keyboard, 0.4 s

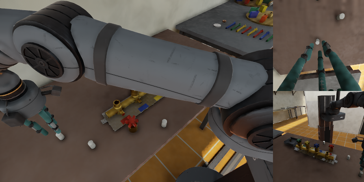R -335 454 248, -1 100 1, 93 2 -37, 36. Base. Camera 552, -4 74 67, 100 6 0

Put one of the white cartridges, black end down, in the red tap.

> a2 f16 s1
